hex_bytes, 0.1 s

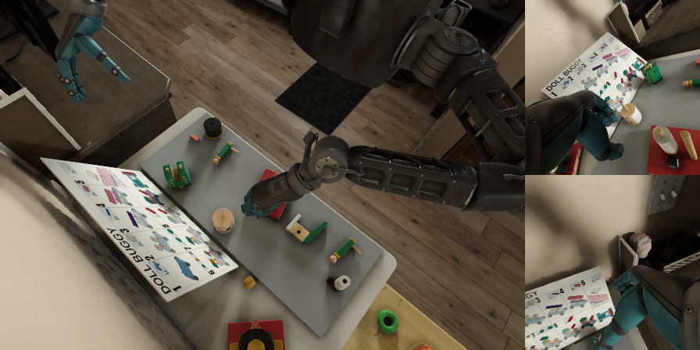R -333 472 459, 35 80 -49, -94 30 -18, 96, tips 15 -12 123, 21 106 124, 4 106 125, -13 107 122. L 15 673 277, -8 100 -5, 96 9 25, 40, tips 15 -19 124, 24 -74 125, 7 -74 125, -10 -40 66. Base. Camera 817, 1 88 48, 100 -2 0

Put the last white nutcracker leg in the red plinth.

8008008008008008000008008008008008008008008008008008008007657EB7E484C7EC72C94D800800800800800800800800800800800800800800800
